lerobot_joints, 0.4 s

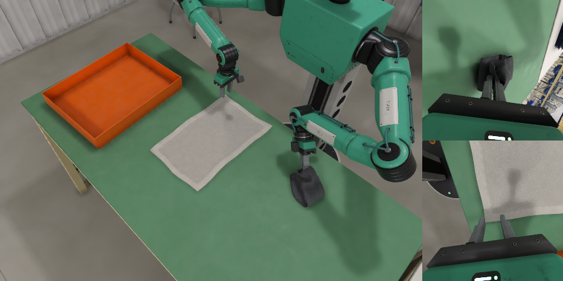R joints 74 61 -99 138 -113 80 -15, 356 -236 56, 0 0 -100, 100 8 0, 35. L joints 83 38 -121 134 48 -107 73, 404 261 47, 33 55 -77, 38 67 64, 4. Torso joints 656. Base. Camera 1133 555 1145, -40 -46 -79, -75 66 0
{"right_j1.pos": 73.7, "right_j2.pos": 61.3, "right_j3.pos": -99.4, "right_j4.pos": 138.5, "right_j5.pos": -113.4, "right_j6.pos": 80.3, "right_j7.pos": -14.5, "right_grip.pos": 32, "left_j1.pos": 83.4, "left_j2.pos": 38.3, "left_j3.pos": -121.4, "left_j4.pos": 133.9, "left_j5.pos": 47.9, "left_j6.pos": -107.4, "left_j7.pos": 73.0, "left_grip.pos": 4, "t1.pos": 656.3, "forward.pos": 0.0, "left.pos": 0.0, "turn_left.pos": 0.0}

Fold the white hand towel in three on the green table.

{"right_j1.pos": 73.7, "right_j2.pos": 61.3, "right_j3.pos": -99.4, "right_j4.pos": 138.5, "right_j5.pos": -113.4, "right_j6.pos": 80.3, "right_j7.pos": -14.5, "right_grip.pos": 32, "left_j1.pos": 83.4, "left_j2.pos": 38.4, "left_j3.pos": -121.2, "left_j4.pos": 133.9, "left_j5.pos": 48.2, "left_j6.pos": -107.2, "left_j7.pos": 72.9, "left_grip.pos": 29, "t1.pos": 656.3, "forward.pos": 0.0, "left.pos": -0.1, "turn_left.pos": 0.0}
